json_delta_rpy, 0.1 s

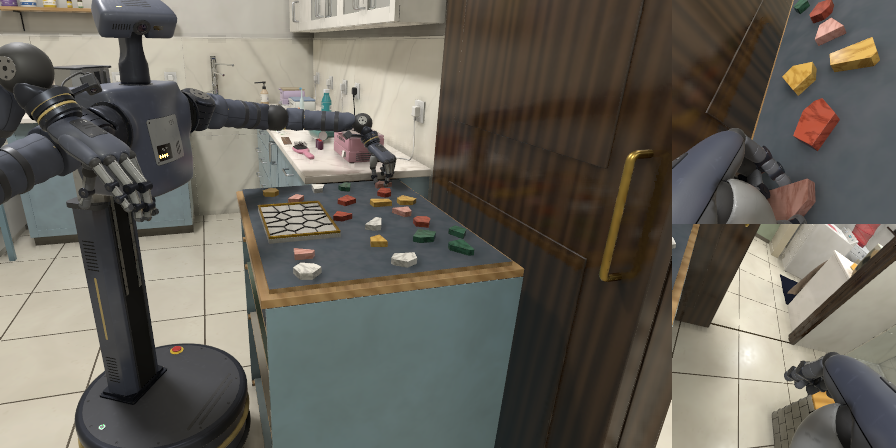R 367 -494 1098, 0 0 -100, 100 0 0, 96, tips 15 -12 123, 21 106 124, 4 106 125, -13 107 122, -28 104 102. L 595 545 871, 2 -1 -100, -88 47 -2, 16, tips 15 -24 124, 16 -67 125, 6 -43 72, -10 -40 64, -21 -39 58. Base. Camera 869 -1061 1334, -25 90 -36, 96 27 1

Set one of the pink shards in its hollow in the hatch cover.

{"left": {"position": {"x": -0.8, "y": -3.5, "z": 12.4}, "rotation": {"roll": 0.0, "pitch": 0.1, "yaw": 1.5}, "grip": 0.01, "thumb": {"thumb_x": -0.8, "thumb_y": -1.4, "thumb_z": -0.1}, "middle": {"middle_x": 0.0, "middle_y": 0.0, "middle_z": -1.0}, "ring": {"ring_x": 0.0, "ring_y": 0.0, "ring_z": -1.3}, "little": {"little_x": 0.1, "little_y": 0.0, "little_z": -1.3}}}
